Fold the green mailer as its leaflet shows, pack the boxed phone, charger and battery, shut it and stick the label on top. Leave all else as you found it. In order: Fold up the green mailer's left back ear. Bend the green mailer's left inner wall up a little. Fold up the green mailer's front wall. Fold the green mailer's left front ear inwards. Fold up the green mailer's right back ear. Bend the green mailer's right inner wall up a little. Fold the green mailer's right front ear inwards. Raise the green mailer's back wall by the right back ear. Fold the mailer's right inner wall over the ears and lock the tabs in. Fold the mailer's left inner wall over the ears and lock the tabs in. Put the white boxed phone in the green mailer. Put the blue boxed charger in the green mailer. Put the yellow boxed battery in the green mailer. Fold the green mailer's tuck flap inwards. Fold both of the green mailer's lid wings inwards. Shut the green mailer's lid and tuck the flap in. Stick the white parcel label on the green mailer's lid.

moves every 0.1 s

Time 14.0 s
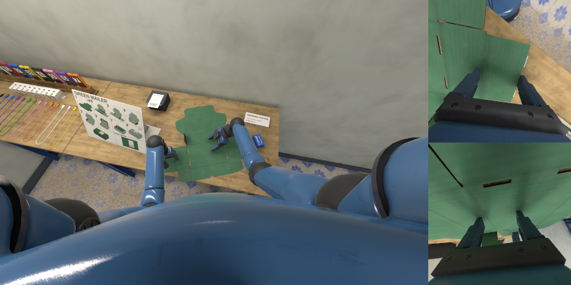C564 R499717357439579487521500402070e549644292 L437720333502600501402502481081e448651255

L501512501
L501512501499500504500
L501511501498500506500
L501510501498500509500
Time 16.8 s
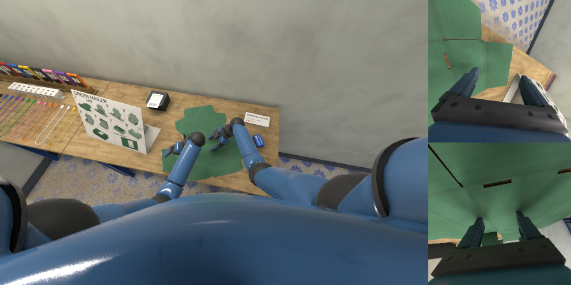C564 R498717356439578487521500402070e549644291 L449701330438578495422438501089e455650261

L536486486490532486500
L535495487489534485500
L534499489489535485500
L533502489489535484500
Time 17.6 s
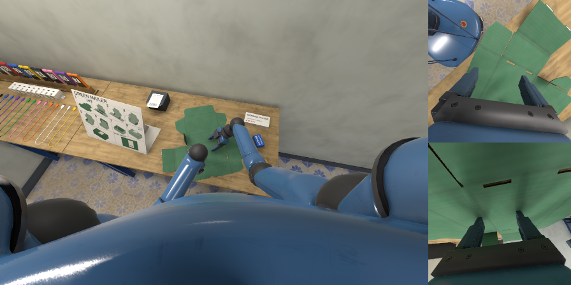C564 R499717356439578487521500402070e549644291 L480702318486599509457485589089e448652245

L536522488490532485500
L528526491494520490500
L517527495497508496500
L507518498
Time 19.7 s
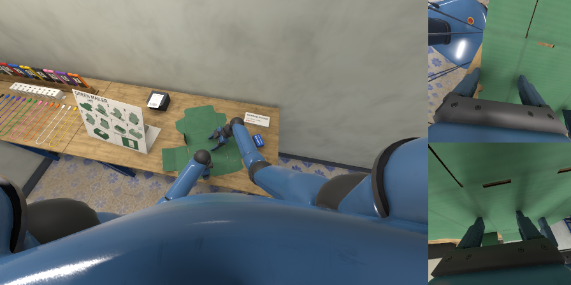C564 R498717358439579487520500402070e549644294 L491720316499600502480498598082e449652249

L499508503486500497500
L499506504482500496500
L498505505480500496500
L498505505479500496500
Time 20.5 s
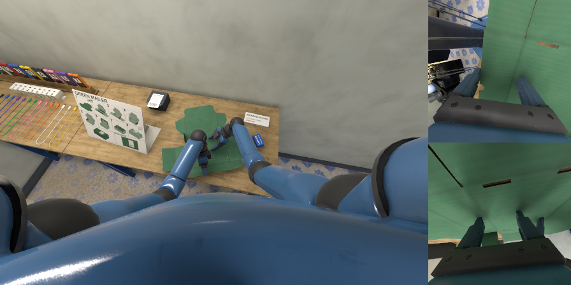C564 R498717358439578487520500402070e549644294 L490715318509590457482544588080e457649271

L498506507489500498505
hold
L499510504498500500505
hold
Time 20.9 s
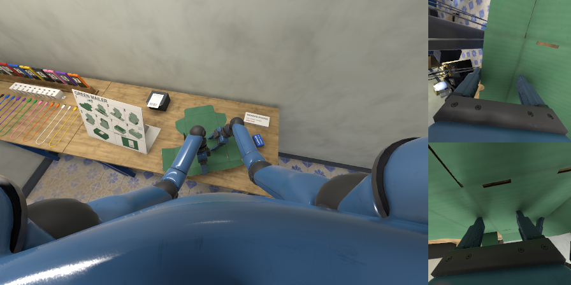C564 R498717358439578487520500402070e549644294 L490713318510586449483551584078e458647276

hold
hold
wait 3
L499507504499500500510
L499503503499500500509
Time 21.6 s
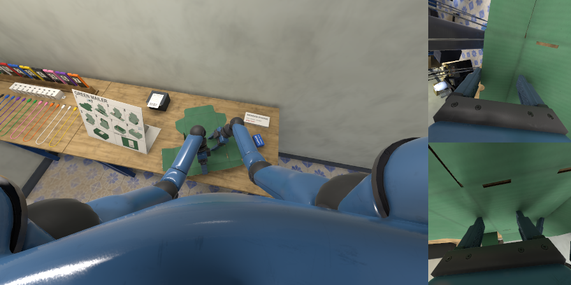C564 R498717358439578487520500402070e549644293 L490713318510586450483551584077e458647275

L499500501500500500500
L500497499504500501495
L504499492513500503500
L506504485524500505486
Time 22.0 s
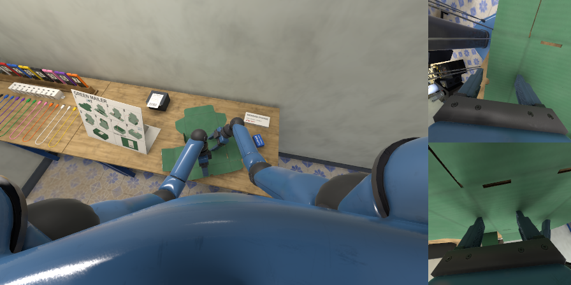C564 R498717357439578487520500402070e549644291 L491712314507593463482538591063e457649266

L504508487533500506500
L501508493539500508500
L499508501541500508500
L498506508539501507494
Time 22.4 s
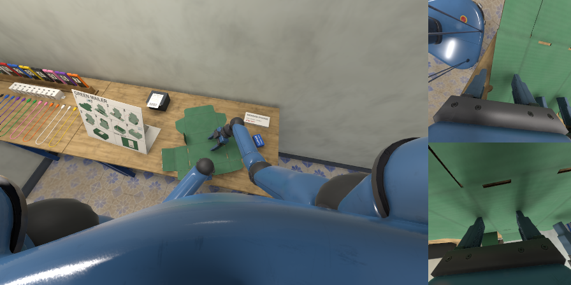C564 R498717358439578487520500402070e549644292 L492715311495598521481478596050e444651242

L498499513524501504500
L497493516
L497487521497500499500
L496483524492500498500
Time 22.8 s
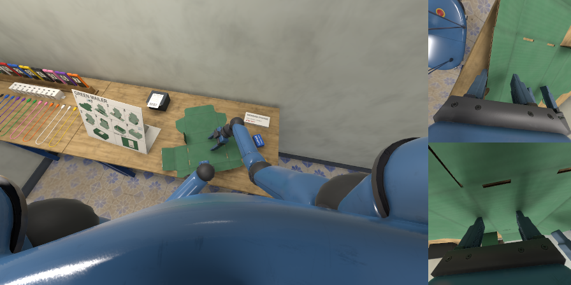C564 R498717358439578488520500402070e549644292 L491711317494595531482468593051e441651239

L495480528493499498500
L494481532495499499500
L494488533
L494496532
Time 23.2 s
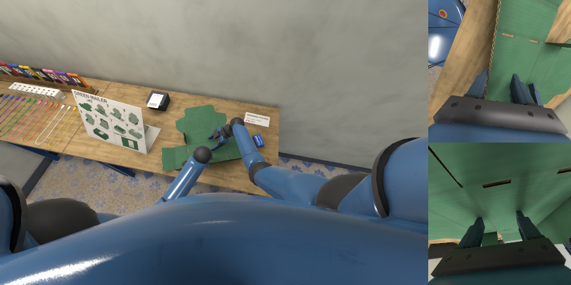C564 R498717358439578488519500402070e549644292 L489704329495596526481474595051e448652246

L494504531498500500500
L494511530496500499500
L494517527494500498500
L495521522492500498500
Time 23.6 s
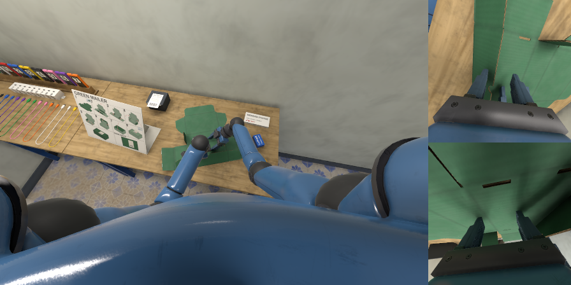C564 R498717358439578488519500402070e549644292 L487708340496598519481481596050e453651256

L496521516492500499500
L497519511494500499500
L497517509
hold
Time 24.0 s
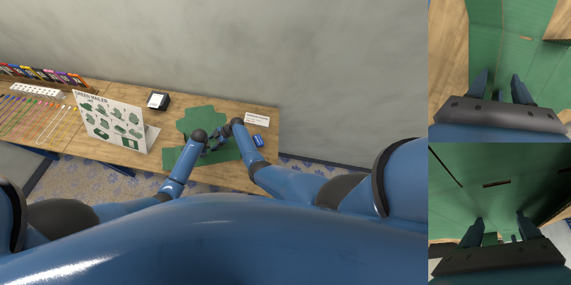C564 R498717359439578488519500402070e549644294 L486711343498599510481490598051e456650265

L497513507
hold
hold
hold
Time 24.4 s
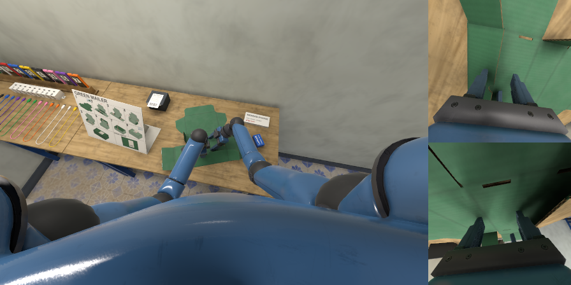C564 R498717358439578488519500402070e549644293 L486712343498599510481490598051e456650265

hold
L499500499
L501490492
L502481486503499501500
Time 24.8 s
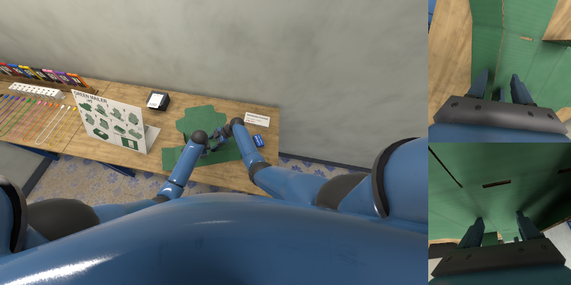C564 R498717357439578488519500402070e549644292 L487708339498599512481488597050e455650261

L503475483504500501500
L503471482503500501500
L501472480501500500526
L490480469
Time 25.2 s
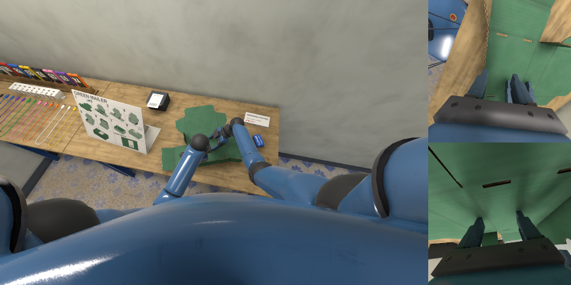C564 R498717358439578488519500402070e549644292 L487696330497599516481484597052e452651253

L477489457
L468496453500500500500
L464500454
L461504457
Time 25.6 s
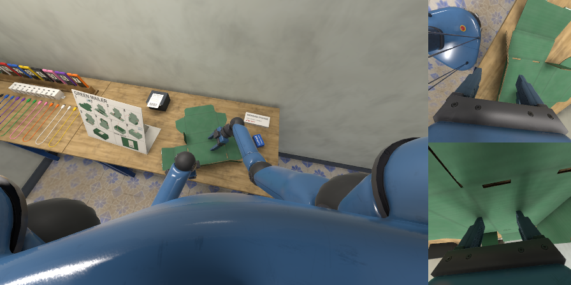C564 R498717358439578488519500402070e549644292 L474694309497599517481483597076e441650232

L460506462500500501500
L463507472
L469507484
L482505494
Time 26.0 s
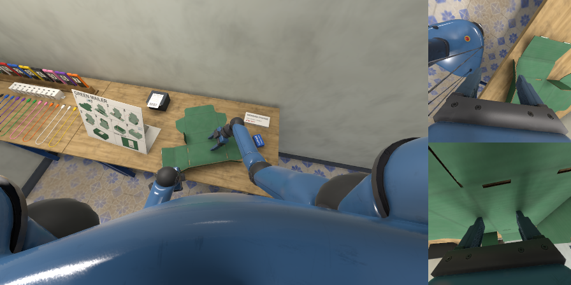C564 R498717358439578488519500402070e549644292 L459697297496598517481483597076e438644212

L494502500
hold
hold
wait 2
L499502504
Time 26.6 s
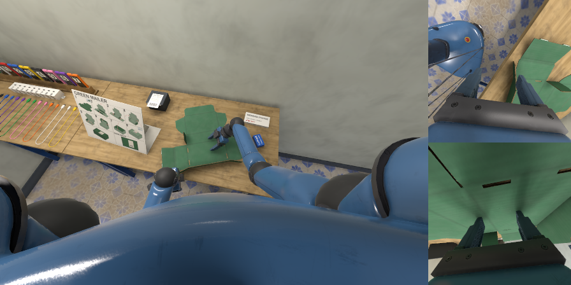C564 R498717358439578488519500402070e549644292 L458697297496598517481483597076e439643211

hold
hold
hold
L499520500
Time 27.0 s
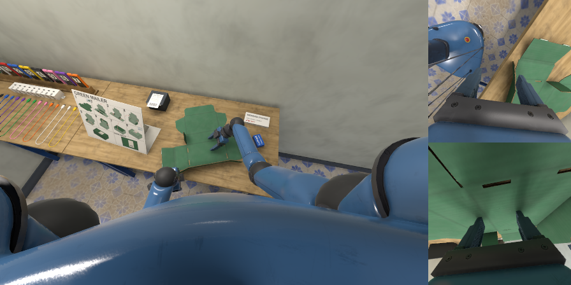C564 R498717358439578488519500402070e549644292 L458698297496598517481482597076e439644211

L499537500500501499500
L497529508499501499500
L494512519498500500500
L494505524497500500500
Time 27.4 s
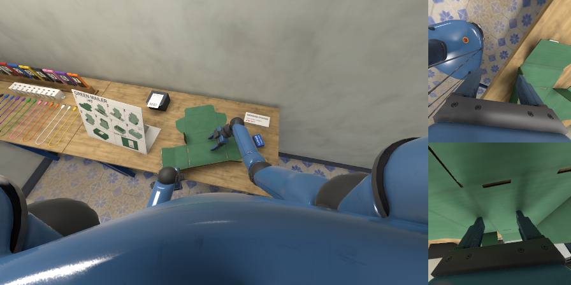C564 R498717358439578488519500402070e549644292 L457708302497599515482484597076e442645214

L495505525497500499500
L498504530496500499500
L502502535494500499500
L511501534493500499500
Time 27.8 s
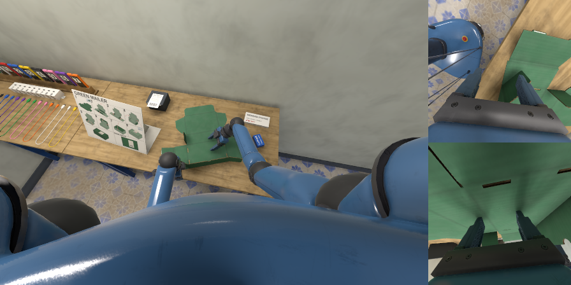C564 R498717358439578488519500402070e549644292 L457709314498600508481492598076e446650229

L519500530493500499500
L527500522494500499500
L531502515496500499465
L527502509497500499500
